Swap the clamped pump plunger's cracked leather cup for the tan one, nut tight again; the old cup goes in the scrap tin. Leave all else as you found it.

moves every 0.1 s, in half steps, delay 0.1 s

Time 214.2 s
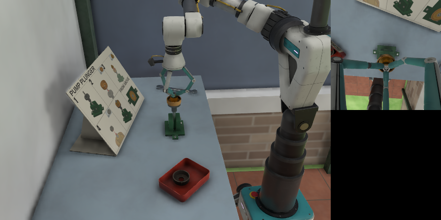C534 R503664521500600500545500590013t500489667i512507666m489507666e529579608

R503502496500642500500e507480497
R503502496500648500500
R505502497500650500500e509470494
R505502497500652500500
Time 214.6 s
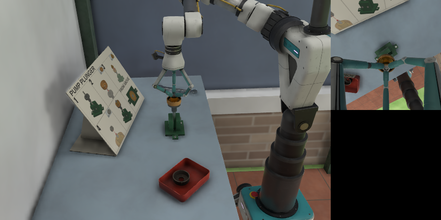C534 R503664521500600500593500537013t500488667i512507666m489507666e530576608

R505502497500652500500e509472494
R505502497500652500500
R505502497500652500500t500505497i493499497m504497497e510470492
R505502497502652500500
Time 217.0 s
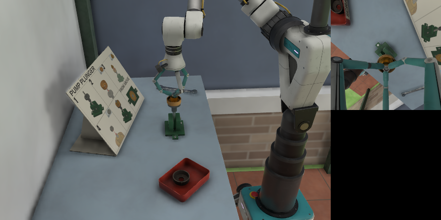C534 R504665521500600500469500595013t500489666i512507666m488507666e539550594

hold
hold
R502502498500498500500t500503499i496498499m505498498
R502502498500492500500t500501500i499499500m502499500
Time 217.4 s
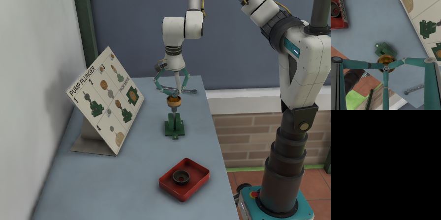C534 R504665521500600500476500597013t500489666i512507666m488506666e539549594

R502502498500472500500t500499500i501500500m499500500
R500502498500446500500t500499500i501501500m499500500e494516517
R500502498500410500500t500498500i502501500m498501500
R500502498500380500500t500498500m498502500e488534530
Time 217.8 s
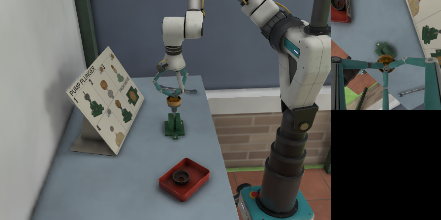C534 R504665521500600500459500591016t500487667i513508667m487507667e538550595

R502502498500362500500t500497500i502501500m498502500
R502502500500354500500t500498499m498502499
R502502500500350500500e487542532
R502500498500348500500t500498500m500500501
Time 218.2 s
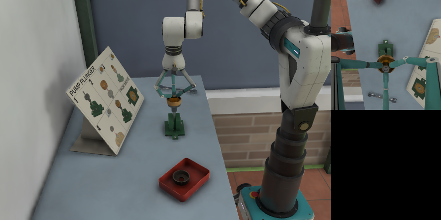C534 R503665521500600500408500539022t500484666i515509667m484509666e536556599

R502500498500348500500t500498501
R502502498500348500500e489538522
R500502500500348500500i501500501
R500502498500348500500e492532519
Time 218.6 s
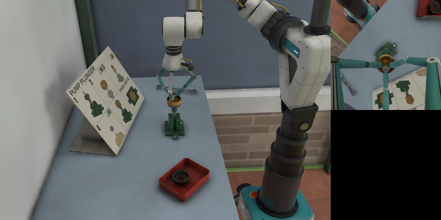C534 R503665522500600500409500458023t500482667i515509667m484509668e534563603

R502502498500350500500
R502500498500350500500e493530515
R502500498502348500500
R502500498502348500500e493530515
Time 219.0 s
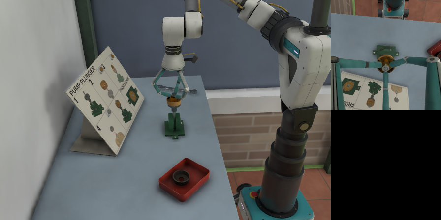C534 R503665522500600500469500405023t500482667i516509668m484509668e532568605

R502502498500348500500e493530513
R502502498500348500500
R502502498500348500500e496524511
R502502498500348500500
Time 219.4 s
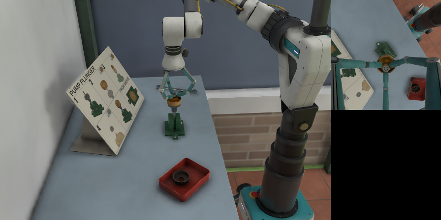C534 R503665522500600500540500409023t500482667i516509668m484509668e531573607

R502500498500348500500e498522512
R502500498500348502500
R502500498500348502500e498522510
R503500496500348500500
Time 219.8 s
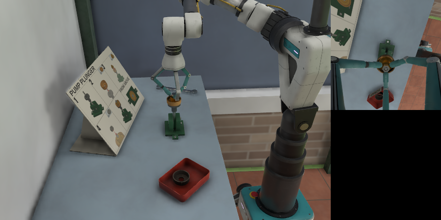C534 R503665522500600500598500478023t500482667i516509668m484509668e530577608

R502502498502348500500e496520507
R502502498500356500500
R502502498500396500500
R502502498500440500500
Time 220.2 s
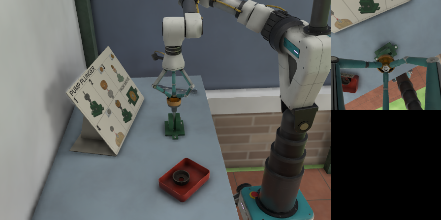C534 R503665522500600500583500556023t500482667i516509668m484509668e529580609

hold
hold
hold
hold
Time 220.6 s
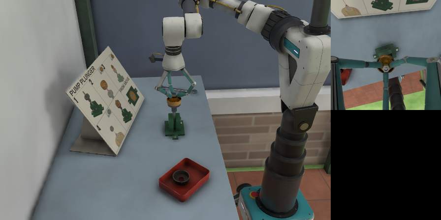C534 R503665522500600500572500569023t500482667i516509668m484509668e528582609

Rt500502501i497499500m503499500
Rt500505501i495497500m505498500
Rt500505500m504498500
Rt500506500i496497500m504497500
Rt500501499i499499499m501499499
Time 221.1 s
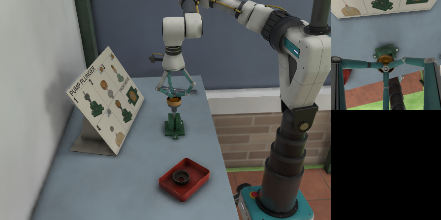C534 R503665522500600500572500569014t500487668i512507668m488507668e528582609

Rt500503497i496498497m504498497
Rt500505495i493496495m507496495
hold
R502500498500508500500t500505498
R502498498500548500500i494497497m506496497e506486501
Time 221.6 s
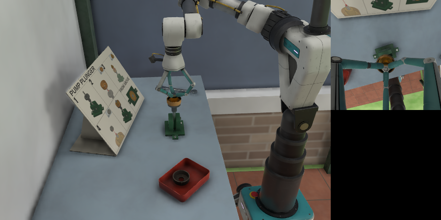C534 R503665522500600500572500569013t500488666i511506667m489507667e528582609

R502500498500594502500
R502500498500630502500
R502500498500648500500e508476500
R502500498500656500500
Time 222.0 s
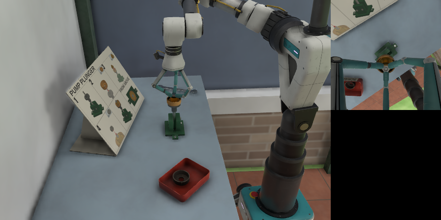C534 R503665522500600500596500527013t500488667i511506667m489507667e529580609

R502500498500658500500e509470496
R502500498500660500500
R502500498500660500500
R502500498500660500500e509474496
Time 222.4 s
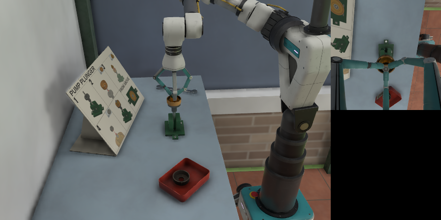C534 R503665522500600500583500444013t500488667i511506667m489507667e530576608

R502500498500660500500
R503500496500660500500e510468492
R501500496500660500500
R500500498500660500500e512466492
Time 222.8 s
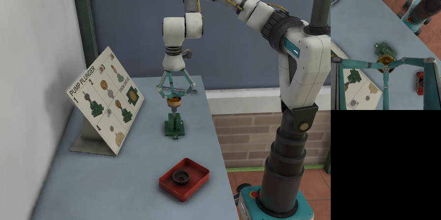C534 R503665522500600500510500401013t500488667i511506667m489507667e531572606

R500500498500658500500
R502500498500658500500e512468490
R502500498500660500500
R502500498500660500500e515464489
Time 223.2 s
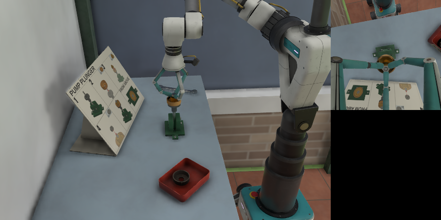C534 R503665522500600500431500428013t500487667i511506667m489507667e532567604

R500500498500660500500
R500500498500660500500e516460483
R502500498500660500500
R502500498500660500500
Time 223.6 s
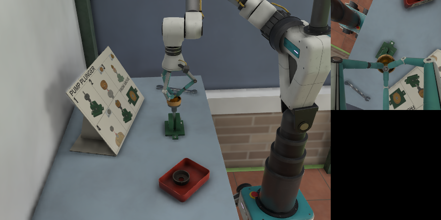C534 R503665522500600500400500507013t500487667i511506667m489507667e534561602

R502500498500658500500e519458477
R502500498500658500500
R502500498500652500500
R500500498500612500500
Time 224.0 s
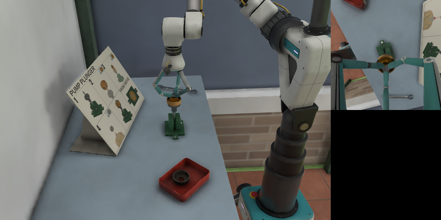C534 R503665522500600500433500574013t500487667i511506667m489507667e537554598

hold
hold
R502500498502510502500
hold
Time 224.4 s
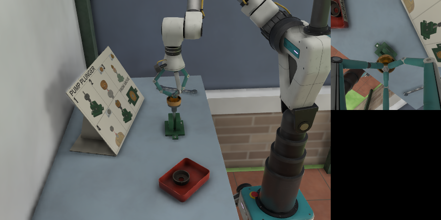C534 R503665522500600499475501597013t500487667i511506667m489507667e538551595

hold
R502500498500500500500
Rt500504498i495498497m505497497
R502500498500498500500t500501499i498499499m502499499
R502500498500492500500t500499500i501500500m499500500
R502500498500472500500t500499500i501501500m499501500e498506508
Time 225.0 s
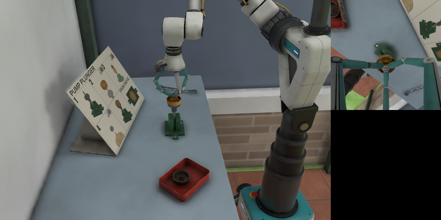C534 R503665522500600500476500597013t500487667i511506667m489507667e538550595

R502500498500444500500t500498500i502501500m498501500
R502500498500410500500t500498500i502501500m498501500
R502502498500382500500t500496500i503502500m497502500e486536528
R502502498500362500500
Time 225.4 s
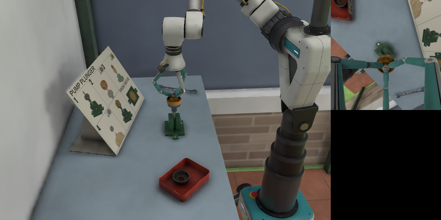C534 R503665522500600500452500588018t500485667i513507667m487508668e538552597

R502500498502354500500
R502500498502350500500e486540526
R502500498502348500500
R502500498500348500500e489538522
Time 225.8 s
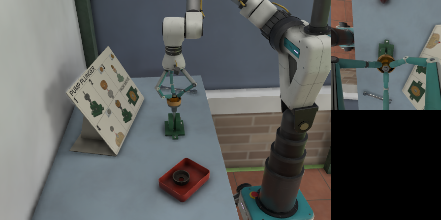C534 R503665522500600500405500530024t500482668i515509667m484510668e535559601

R502500498500348500500
R502502498500348500500e492534521
R502502498500348500500
R500500498502348500500
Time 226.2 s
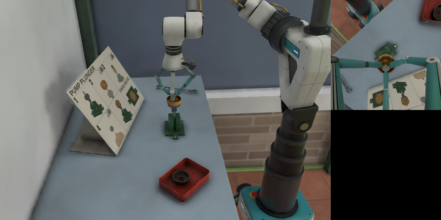C534 R503665522500600500414500449024t500482668i515509667m484510668e533565604

R502500498502350500500e491530512
R502500498502350500500
R503502496500348500500e495524513
R502502498500348500500
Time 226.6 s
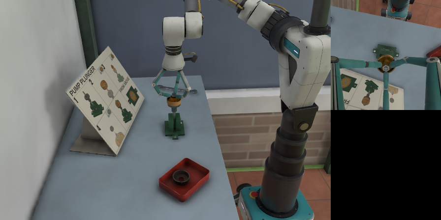C534 R503665522500600500479500402024t500482668i515509667m484510668e532570606

R502502498500348500500
R502500498500348500500e496526511
R502500498500348500500
R500500498502348500500e496522509
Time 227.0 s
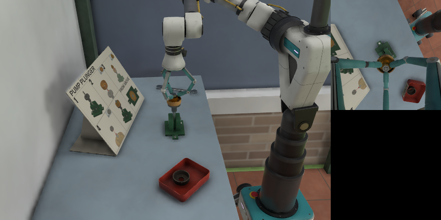C534 R503665522500600500558500419024t500482668i515509667m484510668e530574607

R502502498502348500500
R502502498500348500500e496522507
R502502498500348500500
R502500498500348500500e498518508
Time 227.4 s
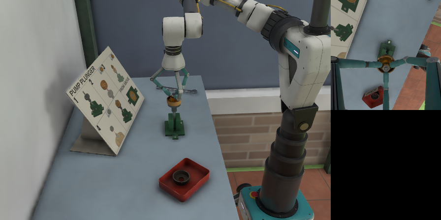C534 R503665522500600500598500478024t500482668i515509667m484510668e529578608

R503500496500356500500
R502502498500394500500
hold
hold
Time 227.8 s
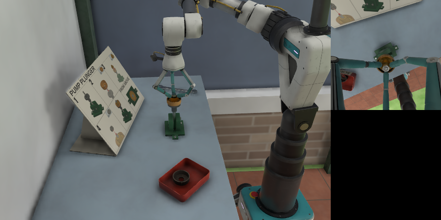C534 R503665522500600500579500561024t500482668i515509667m484510668e528581609

hold
hold
hold
Rt500503500i498499500m502498500
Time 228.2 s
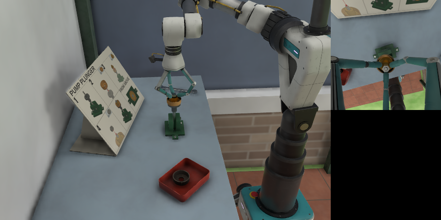C534 R503665522500600500572500569024t500482668i515509667m484510668e528582609

Rt500505500i496497500m504497500
Rt500505500m504497500
Rt500505500i496497500m504497500
Rt500502500i496498500m501500500
Rt500502498i497499498m503499498
Rt500504496i495497496m506497496
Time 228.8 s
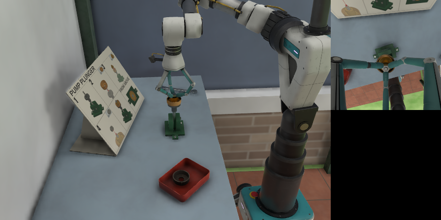C534 R503665522500600500572500569014t500487668i511506668m488507668e528582609

Rt500504497m505497496
R502500498500508502500m505497497
R502500498500548502500t500503499i496498498m504497498e505490503
R502500498500594500500
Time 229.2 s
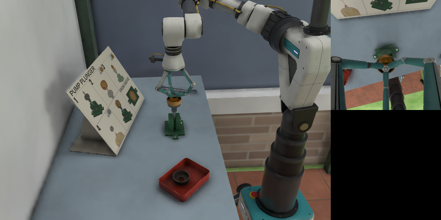C534 R503665522500600500574500567013t500487667i511506667m488507667e528582609

R503500496500630500500e507476497
R503500496500648500500
R502500498500656500500t500504498m505497498
R502500498500658500500i494497497m505496497e509474498
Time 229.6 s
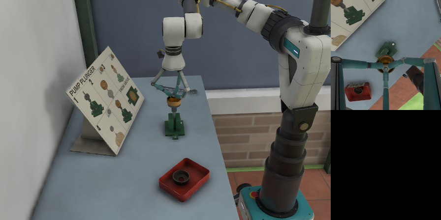C534 R503665522500600500600500506013t500487667i511506667m488507667e529579608

R502500498500660500500t500505497m506496496
R502500498500660500500
R503500496500660500500m506496497e509470494
R502500498500660500500
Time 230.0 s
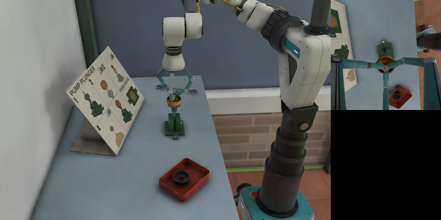C534 R503665522500600500569500427013t500488667i511506667m489507667e530576608

R501500496500660500500
R500500498500660500500e509472494
R500500498500658500500
R502500498500658500500e512466490
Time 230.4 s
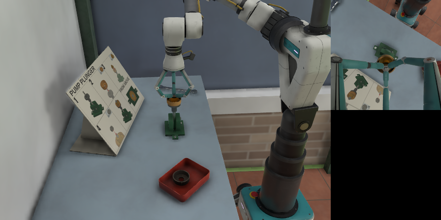C534 R503665522500600500499500400013t500488667i512506667m489507667e531571606

R502500498500660500500
R500500498500660500500e513466488
R502500498500660500500i493498496
R500500498500660500500e513464486
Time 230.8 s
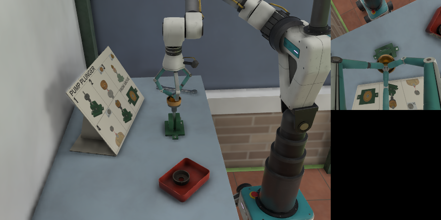C534 R503665522500600500423500436013t500487667i512506667m489507667e533566604

R500500498500660500500
R500500498500660500500e516460483
R502500498500660500500
R502500498500658500500e519456477
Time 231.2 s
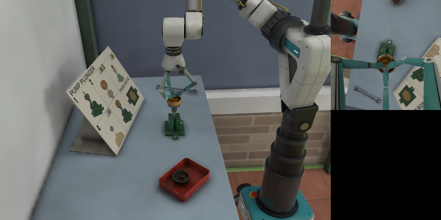C534 R503665522500600500404500529013t500487667i511506667m489506667e534560601

R502500498500658500500
R502500498500652500500
R502500498500612500500e516468483
hold
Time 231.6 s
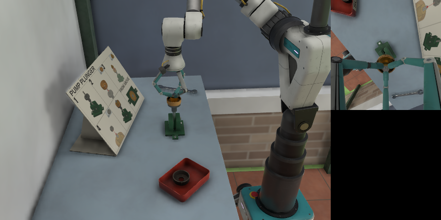C534 R503666522500600500450500586013t500487667i511506667m489506667e537553597

hold
R502500498500510502500
hold
hold
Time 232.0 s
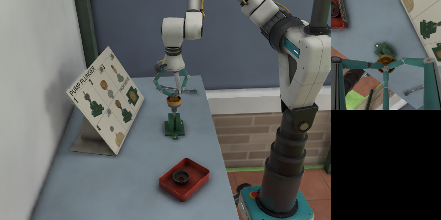C534 R503666522500600500476500597013t500487667i511506667m489506667e538551595

hold
R502500498500498500500t500503498i495497497m505497497
R502500498500492500500t500501499i498499499m502499499
R502500498500472500500t500499500i501500500m499500500
R502500498500444500500t500499500i501501500m499501500
